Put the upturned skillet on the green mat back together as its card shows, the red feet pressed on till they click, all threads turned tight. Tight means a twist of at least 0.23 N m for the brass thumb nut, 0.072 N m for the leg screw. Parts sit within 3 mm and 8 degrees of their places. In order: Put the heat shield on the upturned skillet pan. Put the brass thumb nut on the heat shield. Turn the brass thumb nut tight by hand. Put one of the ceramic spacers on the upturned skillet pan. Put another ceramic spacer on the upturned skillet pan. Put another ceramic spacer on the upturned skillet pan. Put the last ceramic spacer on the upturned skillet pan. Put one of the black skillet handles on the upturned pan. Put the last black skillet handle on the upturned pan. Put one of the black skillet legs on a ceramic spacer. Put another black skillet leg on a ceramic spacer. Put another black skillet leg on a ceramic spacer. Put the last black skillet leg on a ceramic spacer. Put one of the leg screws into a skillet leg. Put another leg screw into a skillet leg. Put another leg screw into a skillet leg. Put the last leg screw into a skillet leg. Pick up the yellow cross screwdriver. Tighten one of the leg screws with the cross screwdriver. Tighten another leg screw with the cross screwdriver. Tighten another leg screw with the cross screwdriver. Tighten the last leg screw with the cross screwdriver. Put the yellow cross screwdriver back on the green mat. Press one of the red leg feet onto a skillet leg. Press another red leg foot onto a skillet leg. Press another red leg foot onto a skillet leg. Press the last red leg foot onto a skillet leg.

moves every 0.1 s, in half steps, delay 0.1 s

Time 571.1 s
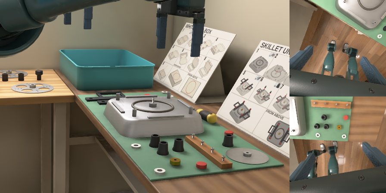C516 R517544506501600500561500420110e503501432 L448542579499600500561500420110e385496617

hold
R496496502503496497500 L496498502501506496500
R490492502510488493500 L490494505503516491500
R489488503515480490500 L486492506504524487500
R489488503518476487500 L487492505505528486500
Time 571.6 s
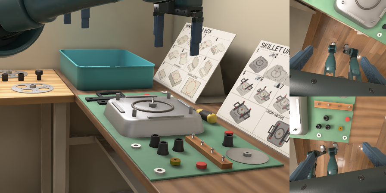C516 R516542506504600505565501424110e502501431 L447541580504600501554499416110e383496618

R490490505519474485500 L489492503507530484500
R490490505519474485500 L490492505505530483500
R487488505519474485500 L490492505505530483500
R487488505519476485500 L490494505505530483500
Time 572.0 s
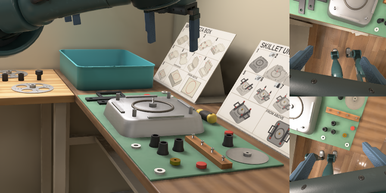C516 R514540507513597520579503439110e500504424 L444539580517599502534497406110e376498620

R490488505519476485500 L490492502504532484500
R487488505518474487500 L490492502505532486500
R477482504515478490500 L489492503507530484500
R463472501510486493500 L489492503505530483500e456510503
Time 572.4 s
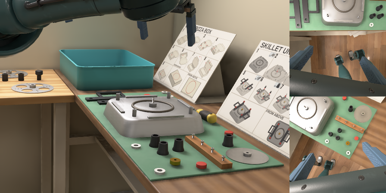C516 R511537508517592536589501455110e497507416 L442537581529596501510498401110e368501622

R459468500507494496500 L475486507504524487500
R466474498 L452476513503514491500
R479486499 L448474515501506496500
L459480511
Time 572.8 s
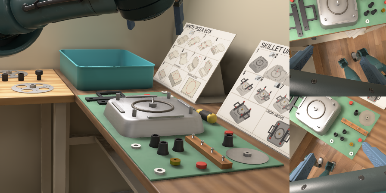C516 R503531508519589541591500459110e495507414 L435533583537593498495500400110e356504622

L478490506
R501500499
hold
hold
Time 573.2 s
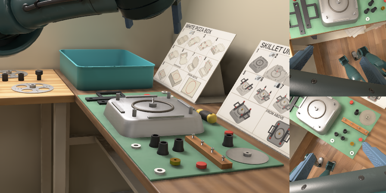C516 R502531508518590541591500459110e496506414 L431531584537593498495500400110e350505622

hold
B501502498
B505506494
B511512488
B516519482
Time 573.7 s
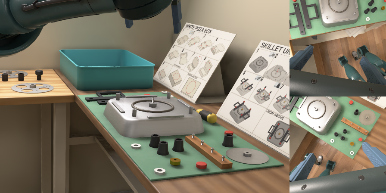C516 R503531508519589541591500457110e495506415 L432531586537593498494500400110e351505623

B520524477
B524528473
B527531470
B529534467
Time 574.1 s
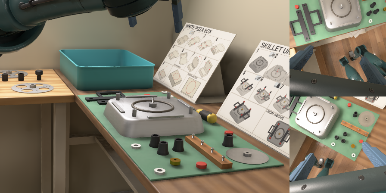C516 R504531514522589539587500451110e490506420 L439531596537593495487500401110e361505638

B530534466
B530534467
B528532468
B526530470
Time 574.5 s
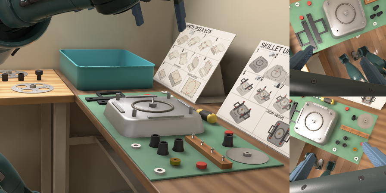C516 R508531522525589537582500443110e484506430 L451531610536593491477500403110e377505660

B523527473
B519523478
B515517483
B510511489
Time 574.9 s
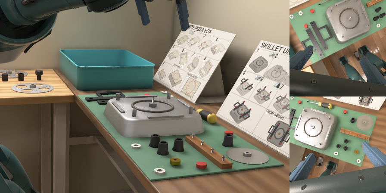C516 R511531528528590535577500436110e480506438 L461532620535593489470500405110e392505676

B504505495
hold
hold
hold
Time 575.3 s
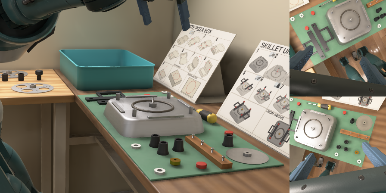C516 R511531528529590534576500435110e479506440 L463531621535593488468500405110e396505679

hold
hold
hold
R517520499499502501460 L499518516499496504470
R538542500499508504460 L501538534497486509500
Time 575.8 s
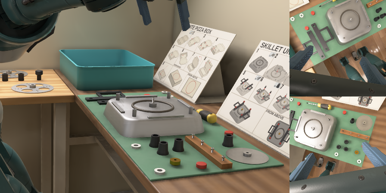C516 R511531528529590534576500435110e479506440 L463531621535593488468500405110e396505679

R559568501499522513460 L502562557495468520500
R575586499498536517460 L498578572494452530500
R583598496497546521460 L497588579496444534500
R585598497495550523460 L497588579500442533500
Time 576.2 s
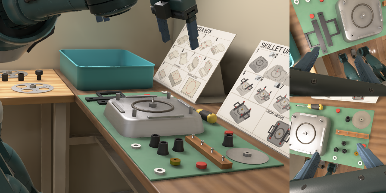C516 R523544528526592529565505425082e483509443 L463544632524597492490494401080e392510680

R585598497494554521465e544508552 L497582574504446531500
R585596497492554517500e544508558 L498572567505452527500
R585596494491554516500e543516562 L499554551505470515500
R583598496491556516500e544526571 L500534533503486506500
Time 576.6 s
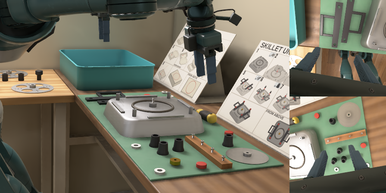C516 R541565527519597516531510405046e492512453 L462562648503600499531498405080e394515681

R583598496491556513500e544530582 L500514514
R582596497490554510500
R576592497490544507500
R565582498493532504500
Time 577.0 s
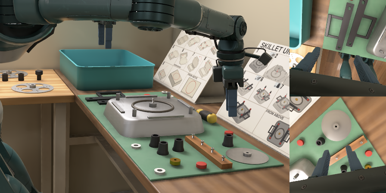C516 R559587526512599503490504401038e502518471 L462566652500600500537500407080e393516681

R545564498496520502500
R524544501499508499500
R510522501
hold
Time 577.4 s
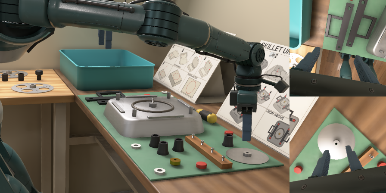C516 R569601526509600498474500403038e505527484 L462566652500600500536500407080e393516681

hold
hold
R503516503
R506532505
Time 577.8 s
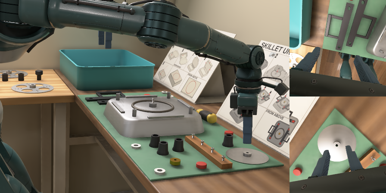C516 R569602526510599498474500403038e505527484 L462566652500600500536500407080e393516681

R504540504
R503540500
R503530500
R503518500
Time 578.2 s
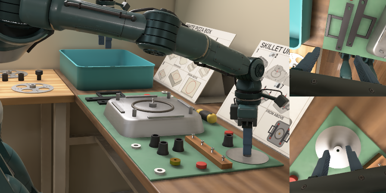C516 R570610527509600498475500403038e505532488 L462566652500600500536500407080e393516681

R503508500
hold
hold
R500500500500500500462
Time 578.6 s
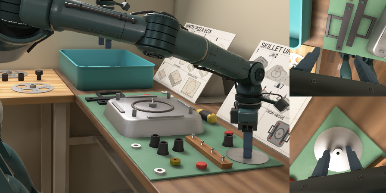C516 R571612527510600498474501403038e505533489 L462566652500600500536500407080e393516681

hold
hold
hold
hold
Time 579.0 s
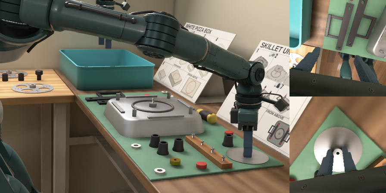C516 R571612526510600498474501403022e505533489 L462566652500600500536500407080e393516681

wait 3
R499476501
R493450507500498500500
R477424525500494500500
R452416546500486500500
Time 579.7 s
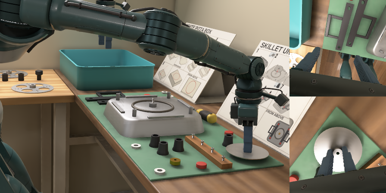C516 R570607527510599498475501403021e505531487 L462566652500600500536500407080e393516681

R433426566500474500500
R422448578500464503500
R415464585500458503500e503474514
R413474588499458501500e502474521
